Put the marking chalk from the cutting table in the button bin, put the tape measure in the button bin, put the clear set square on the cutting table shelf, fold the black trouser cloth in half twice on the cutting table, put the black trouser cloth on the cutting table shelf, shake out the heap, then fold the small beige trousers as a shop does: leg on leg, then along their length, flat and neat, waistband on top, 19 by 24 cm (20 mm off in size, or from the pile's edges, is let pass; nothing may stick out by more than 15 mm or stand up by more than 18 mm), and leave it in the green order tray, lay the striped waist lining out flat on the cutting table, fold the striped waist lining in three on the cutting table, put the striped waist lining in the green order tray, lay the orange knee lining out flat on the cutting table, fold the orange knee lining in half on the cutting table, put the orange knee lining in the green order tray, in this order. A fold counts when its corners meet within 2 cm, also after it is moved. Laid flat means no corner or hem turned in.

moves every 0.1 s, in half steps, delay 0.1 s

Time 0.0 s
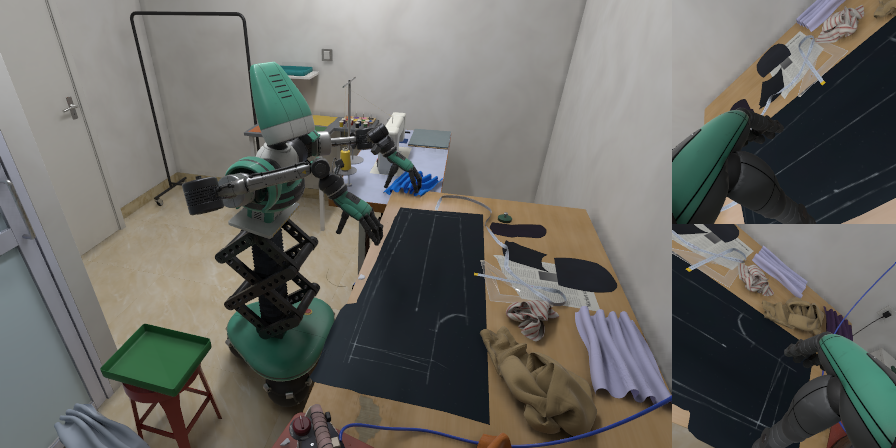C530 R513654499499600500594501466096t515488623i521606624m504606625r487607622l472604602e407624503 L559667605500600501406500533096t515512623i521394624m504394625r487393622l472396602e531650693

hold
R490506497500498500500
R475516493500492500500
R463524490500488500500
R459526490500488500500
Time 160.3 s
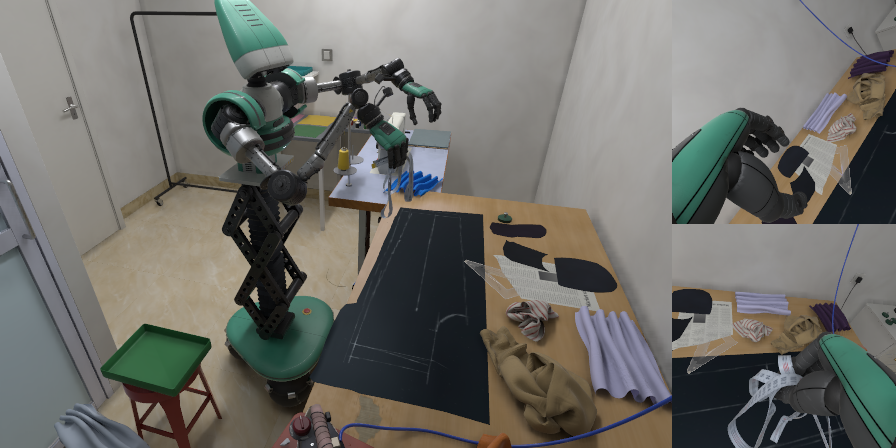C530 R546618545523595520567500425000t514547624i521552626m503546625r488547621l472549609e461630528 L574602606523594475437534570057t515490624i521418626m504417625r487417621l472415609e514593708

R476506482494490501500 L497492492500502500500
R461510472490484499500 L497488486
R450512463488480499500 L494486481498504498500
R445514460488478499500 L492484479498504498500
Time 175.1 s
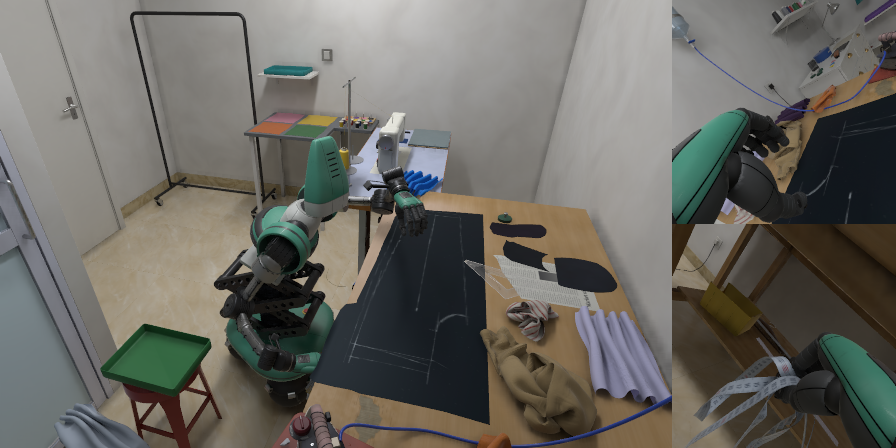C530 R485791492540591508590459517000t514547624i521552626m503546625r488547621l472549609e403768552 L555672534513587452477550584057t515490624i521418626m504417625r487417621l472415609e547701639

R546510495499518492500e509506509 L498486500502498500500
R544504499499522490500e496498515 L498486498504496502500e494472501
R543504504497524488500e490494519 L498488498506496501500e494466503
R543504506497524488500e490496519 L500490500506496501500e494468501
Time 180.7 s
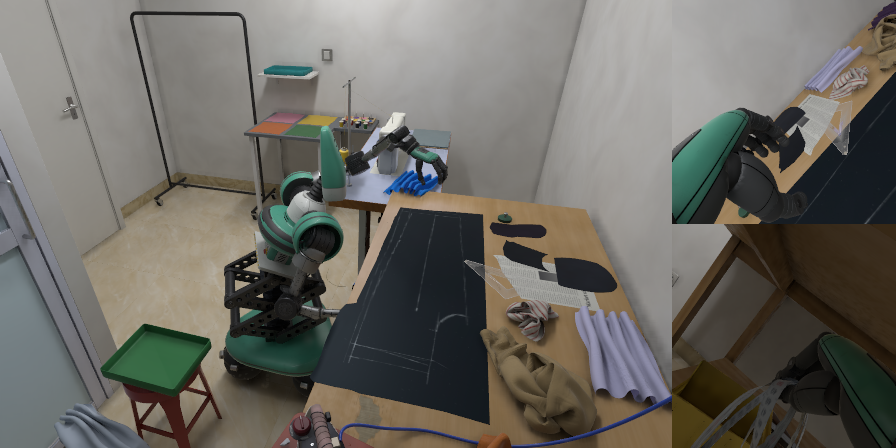C530 R581796557563577506577436507000t513548624i521552626m503546625r488547621l472549609e449774561 L588663611527594479426534558057t515490624i521418626m504417625r487417621l472415609e521678692

hold
hold
hold
hold
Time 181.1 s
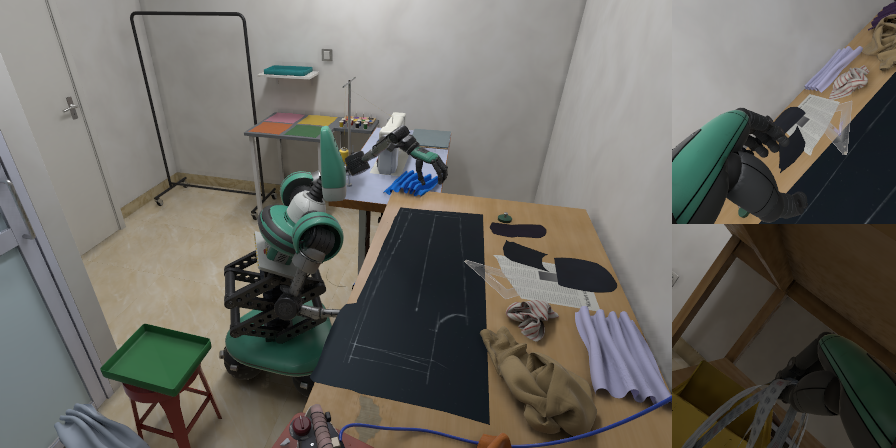C530 R581796557563577506577436507000t513548624i521552626m503546625r488547621l472549609e449774561 L588663611527594479426534558057t515490624i521418626m504417625r487417621l472415609e521678692

hold
hold
hold
hold
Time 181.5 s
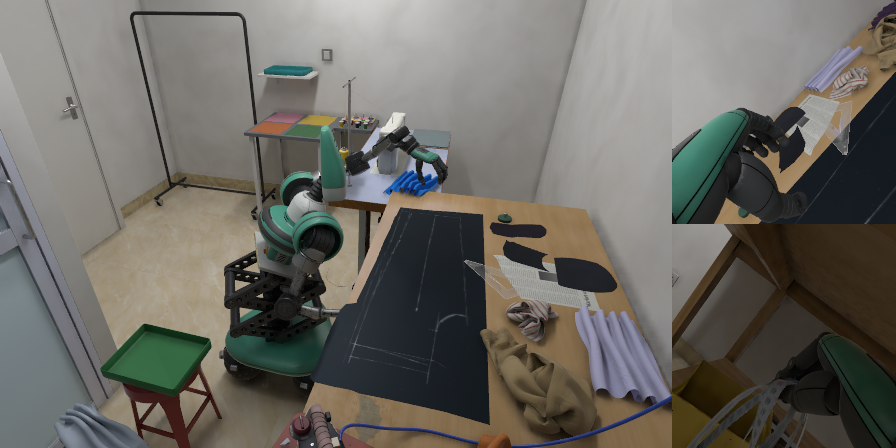C530 R581796557563577506577436507000t513548624i521552626m503546625r488547621l472549609e449774561 L588663611527594479426534558057t515490624i521418626m504417625r487417621l472415609e521678692

hold
hold
hold
hold
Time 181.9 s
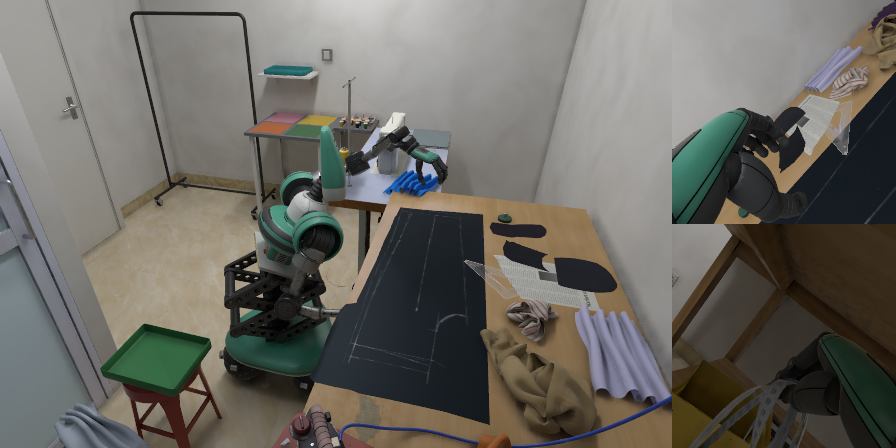C530 R581796557563577506577436507000t513548624i521552626m503546625r488547621l472549609e449774561 L588663611527594479426534558057t515490624i521418626m504417625r487417621l472415609e521678692

hold
hold
hold
hold
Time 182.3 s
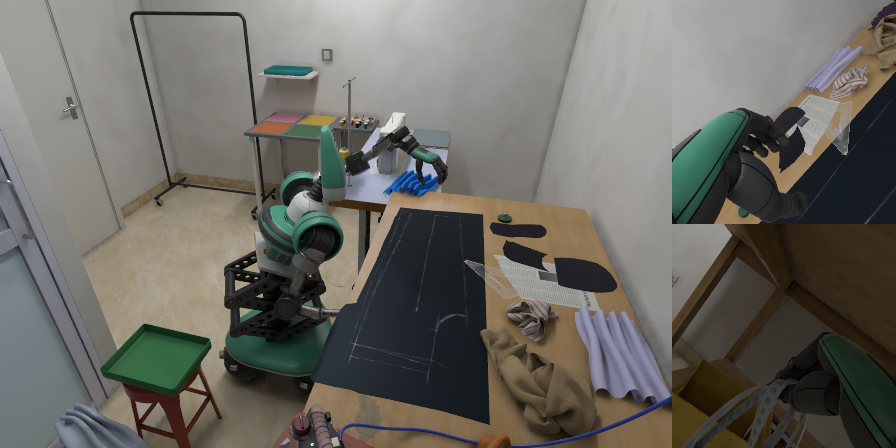C530 R581796557563577506577436507000t513548624i521552626m503546625r488547621l472549609e449774561 L588663611527594479426534558057t515490624i521418626m504417625r487417621l472415609e521678692

hold
hold
hold
hold
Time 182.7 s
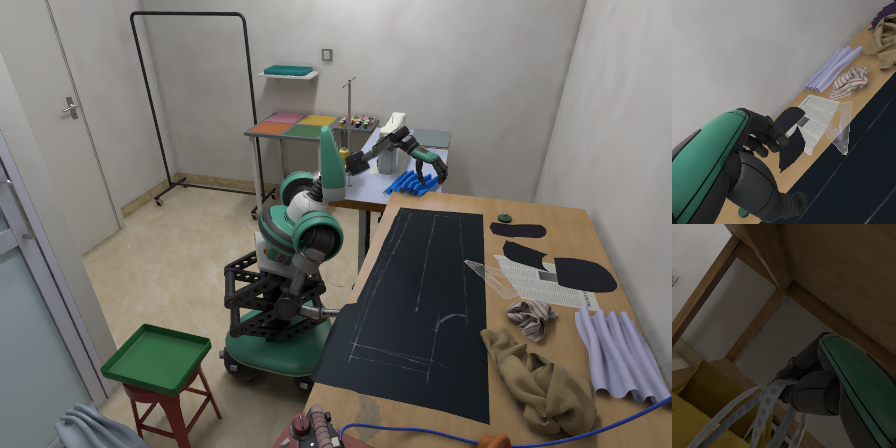C530 R581796557563577506577436507000t513548624i521552626m503546625r488547621l472549609e449774561 L588663611527594479426534558057t515490624i521418626m504417625r487417621l472415609e521678692

hold
hold
hold
hold
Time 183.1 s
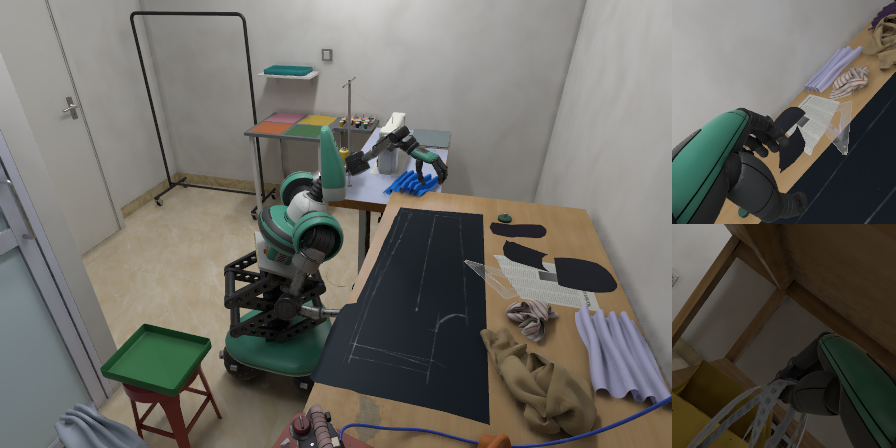C530 R581796557563577506577436507000t513548624i521552626m503546625r488547621l472549609e449774561 L588663611527594479426534558057t515490624i521418626m504417625r487417621l472415609e521678692

hold
hold
hold
hold
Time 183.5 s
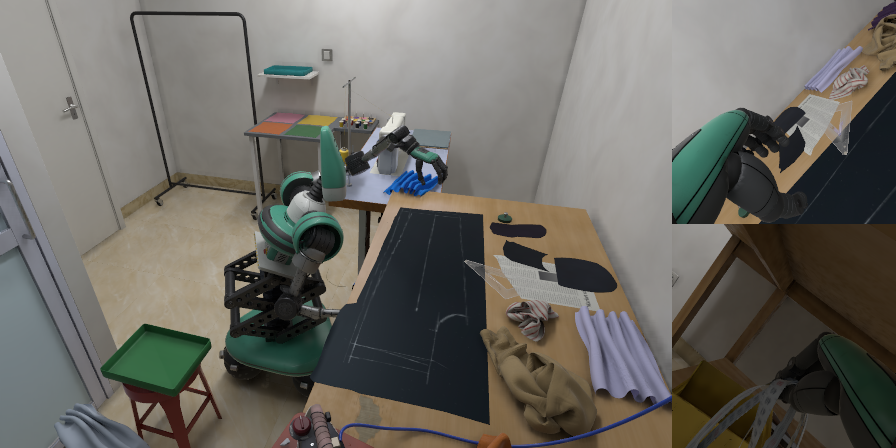C530 R581796557563577506577436507000t513548624i521552626m503546625r488547621l472549609e449774561 L588663611527594479426534558057t515490624i521418626m504417625r487417621l472415609e521678692

hold
R504494500500502496500
R510488501501502490500e502496482
R519480504502504484500e504492465
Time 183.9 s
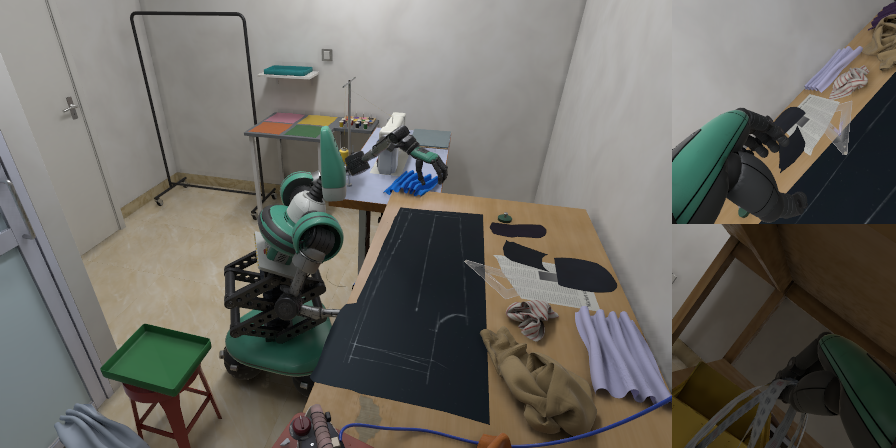C530 R581795557564576506576435507000t513548624i521552626m503546625r488547621l472549609e449774561 L588663611527594479426534558057t515490624i521418626m504417625r487417621l472415609e521678692

R523476504502504480500e508492465
R524474503502504478500
R524474503501506476500
R525474505501506476500
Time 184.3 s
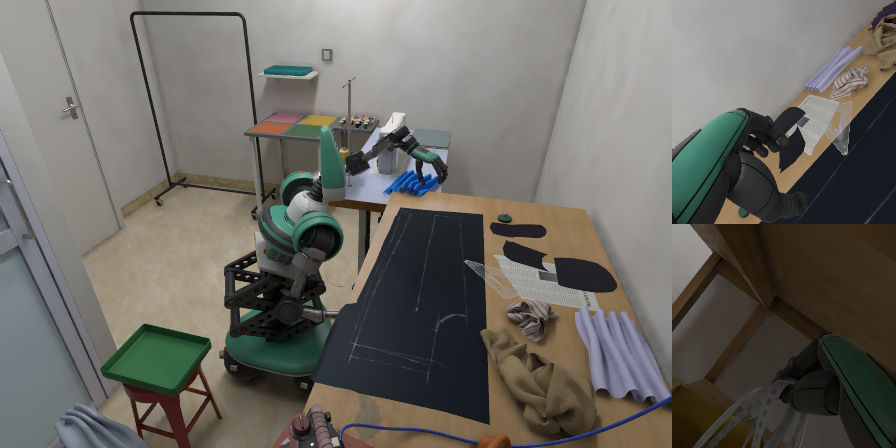C530 R587790558576565504565424504000t513548624i521552626m503546625r488547621l472549609e451772554 L588663611527594479426534558057t515490624i521418626m504417625r487417621l472415609e521678692

R527474505502504478500
R527472505502504478500
R526474503500504478500
R526474503500504480500
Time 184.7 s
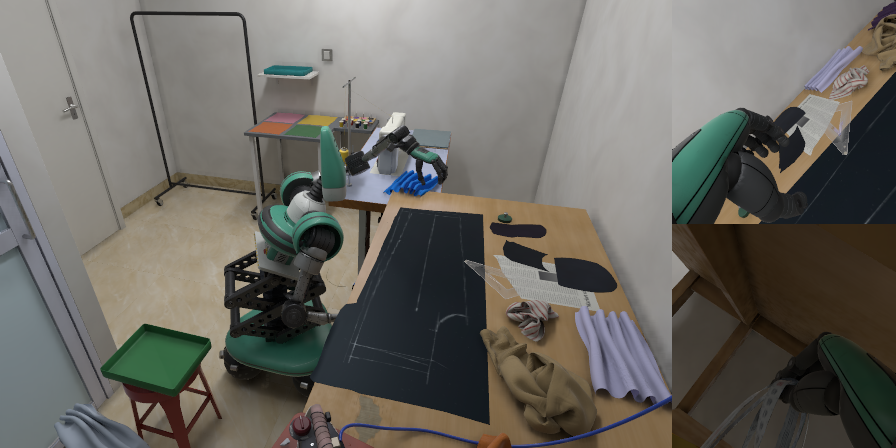C530 R593784558586551502551414501000t513548624i521552626m503546625r488547621l472549609e456771548 L588663611527594479426534558057t515490624i521418626m504417625r487417621l472415609e521678692

R527472505500504482500
R527472505500506482500
R527472505500504484500
R526472503500504484500
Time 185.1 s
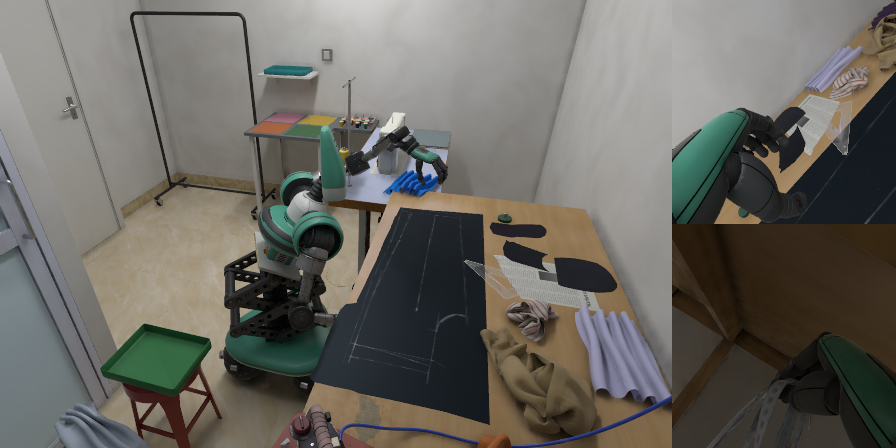C530 R599778559592539498539408500000t513548624i521552626m503546625r488547621l472549609e462773546 L588663611527594479426534558057t515490624i521418626m504417625r487417621l472415609e521678692

R526472503500504484500
R529474505501504488500
R533478505499504490500
R536486502500502496500
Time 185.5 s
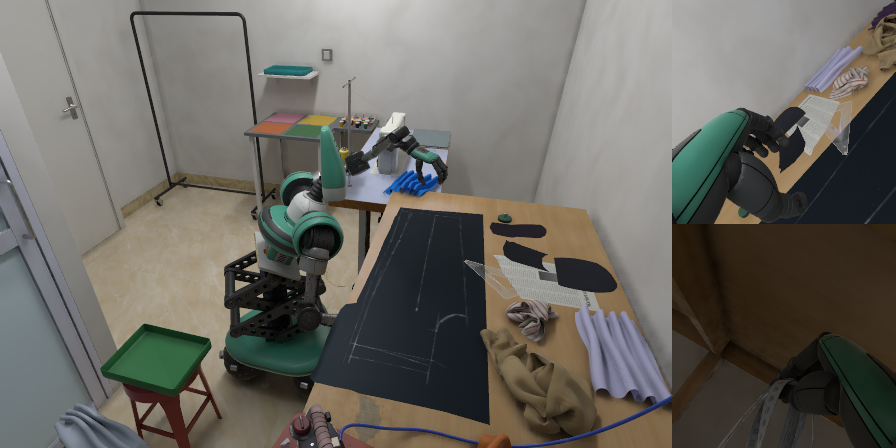C530 R605772560595531496531405499000t513548624i521552626m503546625r488547621l472549609e469775547 L588663611527594479426534558057t515490624i521418626m504417625r487417621l472415609e521678692

R538492502500502502500
R539494504500502504500
R540496502501502506500
R540494502501500506500
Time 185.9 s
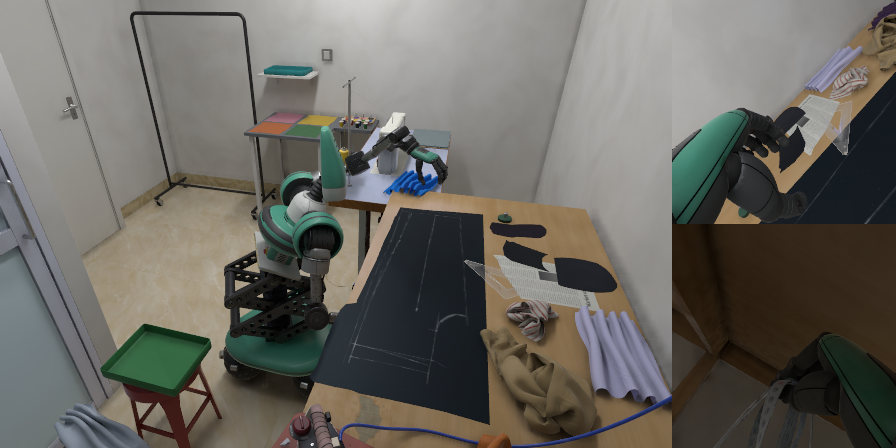C530 R614770560595530495530405498000t513548624i521552626m503546625r488547621l472549609e477777550 L588663611527594479426534558057t515490624i521418626m504417625r487417621l472415609e521678692

R538496502500500504500
R530496501500502504500
R522496502
R512496501
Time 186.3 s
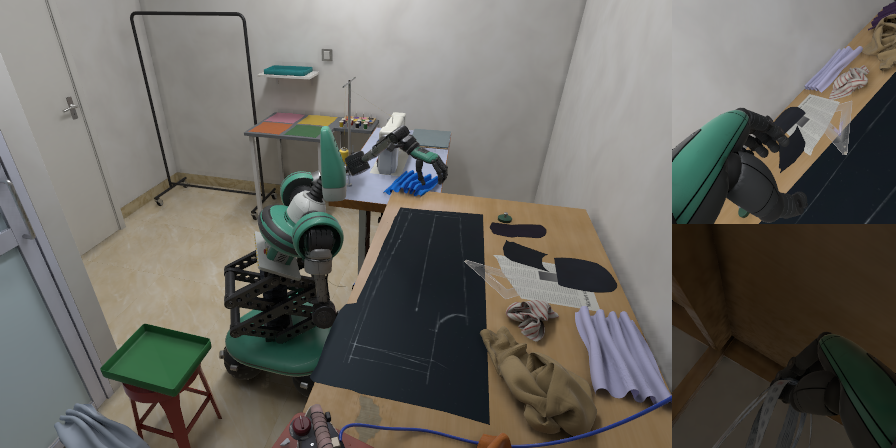C530 R622770561594534494534406498000t513548624i521552626m503546625r488547621l472549609e484779554 L588663611527594479426534558057t515490624i521418626m504417625r487417621l472415609e521678692

hold
hold
hold
hold
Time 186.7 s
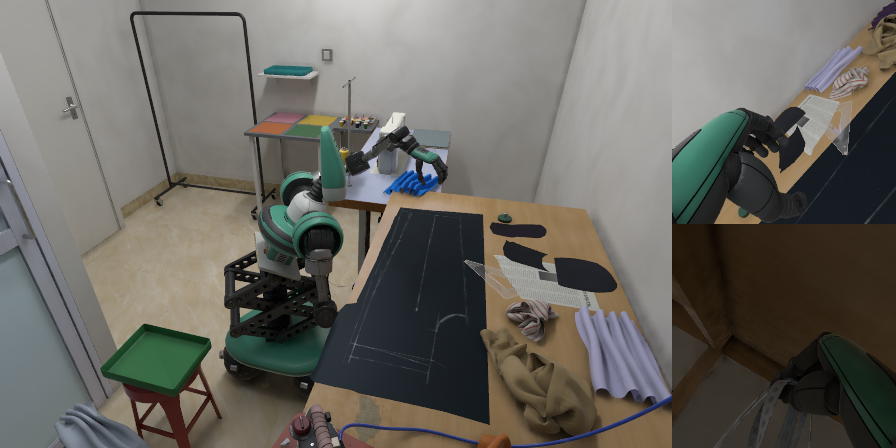C530 R623769561594534494534406498000t513548624i521552626m503546625r488547621l472549609e486779556 L588663611527594479426534558057t515490624i521418626m504417625r487417621l472415609e521678692

hold
hold
hold
hold
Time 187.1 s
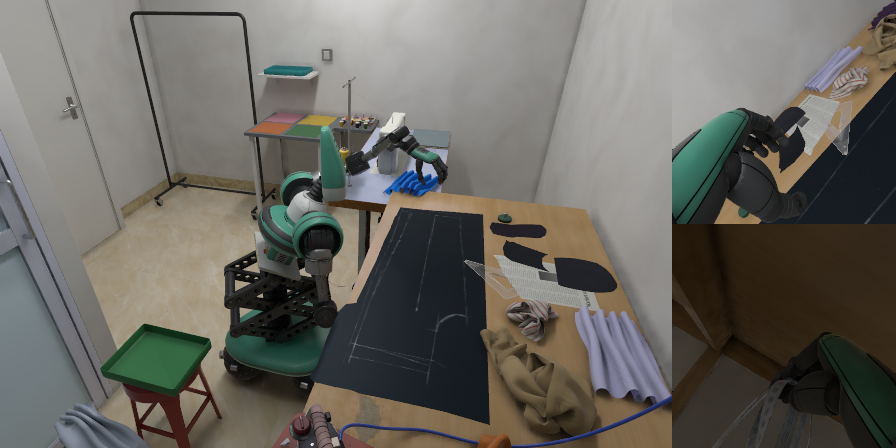C530 R623769561594534494534406498000t513548624i521552626m503546625r488547621l472549609e486779556 L588663611527594479426534558057t515490624i521418626m504417625r487417621l472415609e521678692

hold
hold
hold
hold
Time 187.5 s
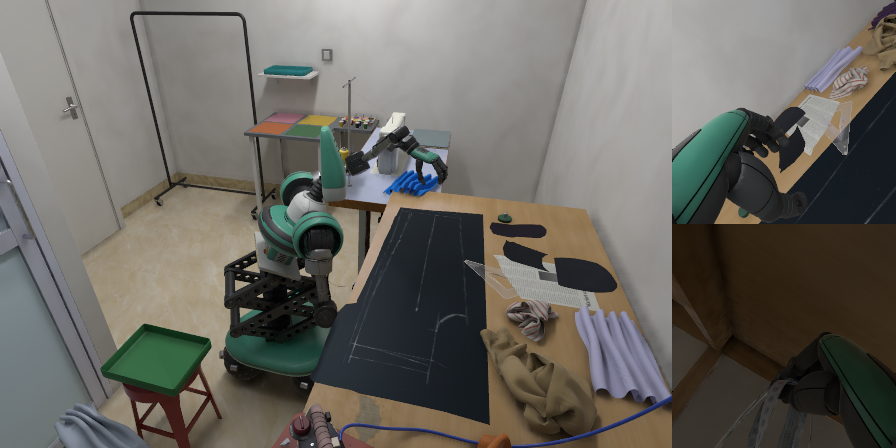C530 R623770561594534494534406498000t513548624i521552626m503546625r488547621l472549609e486779556 L588663611527594479426534558057t515490624i521418626m504417625r487417621l472415609e521678692

hold
hold
hold
hold
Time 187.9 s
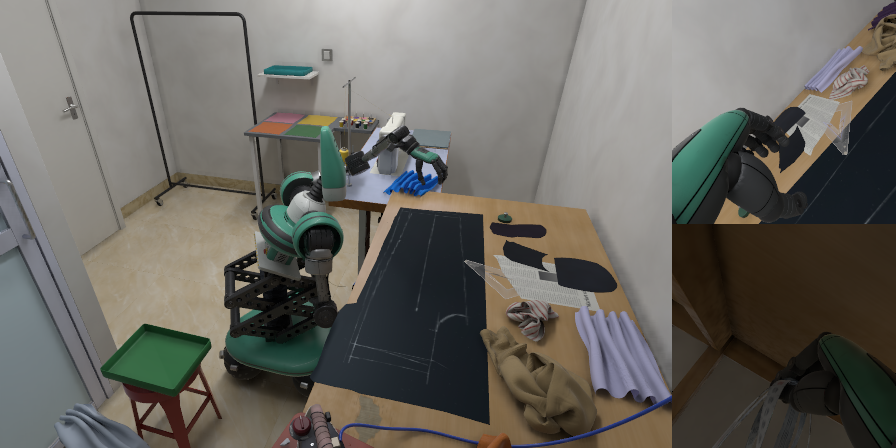C530 R623769561594534494534406498000t513548624i521552626m503546625r488547621l472549609e486779556 L588663611527594479426534558057t515490624i521418626m504417625r487417621l472415609e521678692

hold
hold
Re498506520
Re497510532
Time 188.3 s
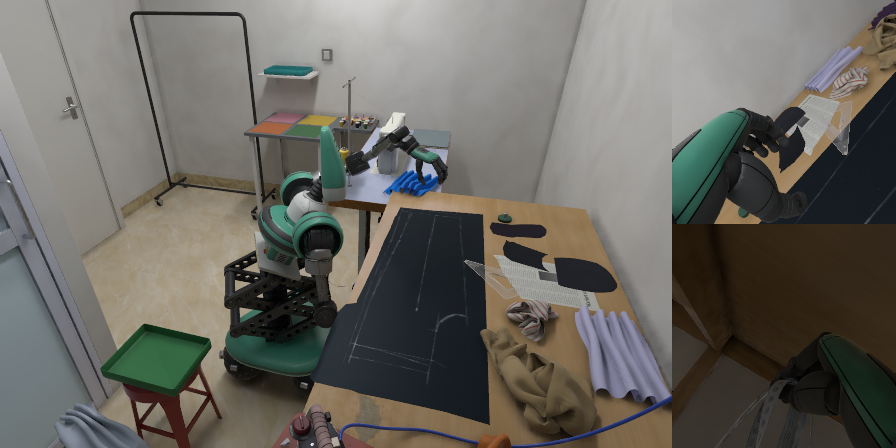C530 R623769561594534494534406498000t513548624i521552626m503546625r488547621l472549609e486779556 L588663611527594479426534558057t515490624i521418626m504417625r487417621l472415609e521678692

Re499510532
R498500498e499508528
Re501506526
Re500504522
